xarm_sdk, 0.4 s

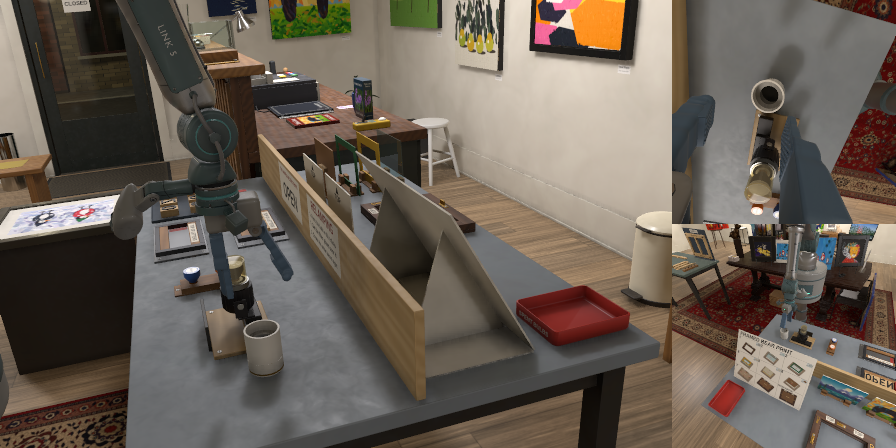R 502 -78 145, 1 0 -100, -94 35 -1, 78. Base. Camera 202 -875 559, 50 79 -36, 83 -55 -7
arm.set_servo_cartesian([502.4, -78.3, 145.4, -179.2, 0.0, -110.6])
arm.set_gripper_position(737)
base.move(0.0, 0.0, 0.0)

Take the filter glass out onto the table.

arm.set_servo_cartesian([532.3, 4.2, 178.0, -180.1, 0.0, -159.2])
arm.set_gripper_position(548)
